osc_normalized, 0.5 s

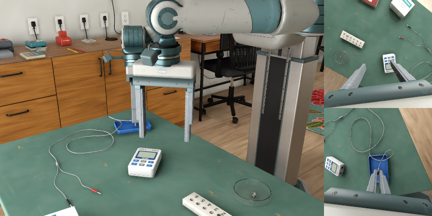R 683 -5 29, 17 25 -95, -52 -79 -31, 8. L 782 277 117, 0 0 -100, 66 -75 0, 92. Camera 1186 802 444, -56 -74 -37, -80 60 -1

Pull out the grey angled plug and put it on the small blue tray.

[-0.006, -0.006, 0.024, 0.008, 0.003, 0.000, 0.56, 0.000, -0.001, 0.000, 0.000, 0.000, 0.000, -0.44]
